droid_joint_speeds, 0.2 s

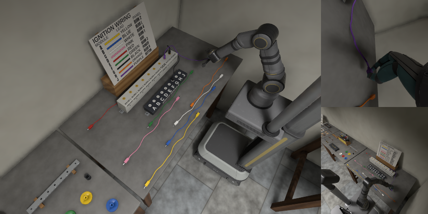R joints -12 26 -15 123 94 -38 -74, 460 -142 919, -14 -43 -89, 78 -60 16, 2, tips 13 29 104, 14 48 105, 5 38 52. Torso joints 579. Base. Camera 159 859 1873, 30 -43 -85, -81 -59 1

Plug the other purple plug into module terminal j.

[-0.19, -0.13, -0.03, 0.34, -1.24, 0.01, 1.39, 1.00, 0.000, 0.000, 0.000, 0.000, 0.000, 0.000, 0.000, 0.000, 0.000, 0.000, 0.000, 0.000, 0.00]
